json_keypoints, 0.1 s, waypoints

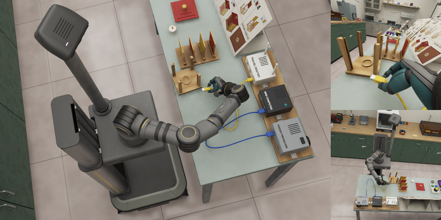R 445 126 62, -56 8 -82, 21 98 -4, 3, tips 12 29 104, 15 51 105, 6 38 53. Base. Camera 193 -569 1705, 1 37 -93, 97 -24 -8
{"arm": {"points": [512.3, 115.7, 161.0, 442.4, 114.7, 62.8, 447.1, 137.0, 61.8], "thumb": [12.2, 28.9, 104.1], "index": [14.5, 50.7, 105.0], "middle": [5.5, 37.8, 53.2]}, "base": [0.0, 0.0, 0.000]}

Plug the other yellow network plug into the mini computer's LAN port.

{"arm": {"points": [507.4, 118.5, 182.5, 450.2, 90.3, 80.3, 447.9, 110.0, 78.2], "thumb": [14.5, 44.7, 98.1], "index": [15.2, 36.0, 99.9], "middle": [5.5, 36.8, 54.4]}, "base": [0.1, 0.9, 0.000]}
